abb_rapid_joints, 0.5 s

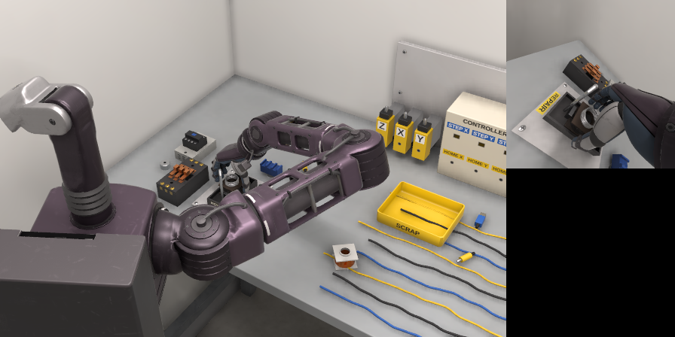R joints 101 56 -114 108 100 -37 -15, 480 -140 41, 0 0 -100, 49 87 0, 62, tips 13 2 105, 18 77 105, 3 77 105, -11 76 102, -23 78 91. Torso joints 608. Base. Camera -685 -349 1042, 77 11 -63, 10 -99 -4
MoveAbsJ [100.6,56.2,-114.2,108.5,99.9,-37.4,-15.0], vmax, fine, tool0;
g_MoveTo 62.5;
Set_thumb [12.8,1.6,104.5];
Set_index [17.8,76.7,105.3];
Set_middle [2.9,76.7,105.5];
Set_ring [-10.6,76.5,102.0];
Set_little [-23.4,78.3,90.6];
Set_torso [608.3];
Set_base [0.0,0.0,0.0];

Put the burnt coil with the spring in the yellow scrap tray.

MoveAbsJ [100.6,56.2,-114.2,108.4,99.9,-37.5,-15.1], vmax, fine, tool0;
g_MoveTo 28.1;
Set_thumb [14.8,18.6,104.5];
Set_index [19.0,66.6,106.6];
Set_middle [2.9,67.7,107.8];
Set_ring [-10.6,76.7,102.0];
Set_little [-23.2,78.6,90.5];
